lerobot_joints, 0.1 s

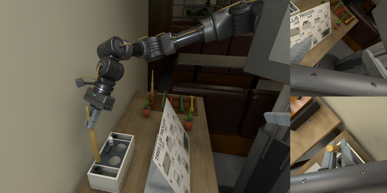R joints 55 45 -44 79 -66 -29 -96, 681 -377 323, 53 14 -83, 26 -96 0, 11. L joints 71 38 -54 126 -65 27 -91, 359 53 516, -36 -76 -54, -93 26 25, 110. Torso joints 919. Camera 768 120 695, -48 -73 -49, -84 55 0
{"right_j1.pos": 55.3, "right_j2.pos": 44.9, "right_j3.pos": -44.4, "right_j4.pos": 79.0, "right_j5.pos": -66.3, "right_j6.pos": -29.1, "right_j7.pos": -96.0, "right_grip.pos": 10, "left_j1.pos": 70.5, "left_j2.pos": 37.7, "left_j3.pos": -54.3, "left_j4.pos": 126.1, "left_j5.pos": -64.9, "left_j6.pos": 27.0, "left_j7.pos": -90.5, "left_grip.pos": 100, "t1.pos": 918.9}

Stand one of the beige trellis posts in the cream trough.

{"right_j1.pos": 55.3, "right_j2.pos": 43.0, "right_j3.pos": -45.5, "right_j4.pos": 75.4, "right_j5.pos": -63.3, "right_j6.pos": -28.5, "right_j7.pos": -100.2, "right_grip.pos": 0, "left_j1.pos": 70.5, "left_j2.pos": 37.7, "left_j3.pos": -54.3, "left_j4.pos": 126.4, "left_j5.pos": -64.8, "left_j6.pos": 26.9, "left_j7.pos": -90.3, "left_grip.pos": 100, "t1.pos": 919.0}
